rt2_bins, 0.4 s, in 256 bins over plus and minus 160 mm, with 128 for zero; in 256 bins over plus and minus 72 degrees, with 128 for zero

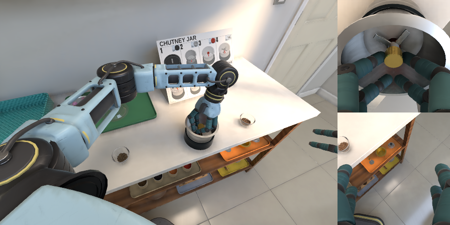R 539 -251 190, 63 11 -77, 17 -99 0, 112, tips 19 -66 131, 19 66 131, -19 66 131, -19 -66 131. L 467 125 80, -29 7 -95, -26 -97 0, 19, tips 18 17 131, 19 -18 131, -19 -9 128, -19 9 128. Base. Head 32 48. Camera 121 42 545, 56 36 -74, 54 -84 0

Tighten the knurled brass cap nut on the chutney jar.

0 128 128 128 128 128 128 0 128 128 128 128 128 128 128 128 128 128 128 128 137 134 128 129 128 41 245 128 129 129 128 127 128 128 127 128 128 129 128 128 128 128 128 128
